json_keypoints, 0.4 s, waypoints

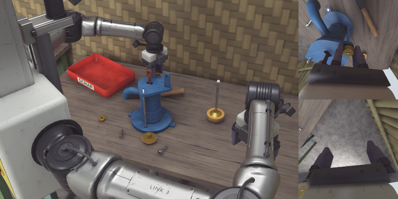R 461 -401 357, 0 0 -100, 0 -100 0, 94. L 619 226 216, 0 0 -100, 100 3 0, 29. Base. Camera -156 -811 1083, 46 64 -62, 80 -60 -4
{"right": {"points": [460.9, -400.5, 477.2, 460.9, -343.6, 357.1, 460.9, -457.6, 357.3]}, "left": {"points": [619.0, 225.7, 335.5, 643.3, 226.6, 215.5, 594.5, 225.3, 215.5]}, "base": [0.0, 0.0, 0.000]}

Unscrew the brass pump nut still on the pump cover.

{"right": {"points": [461.0, -400.5, 477.1, 460.9, -343.6, 357.0, 461.0, -457.6, 357.2]}, "left": {"points": [619.2, 225.8, 335.5, 646.1, 242.7, 215.5, 591.7, 209.2, 215.6]}}
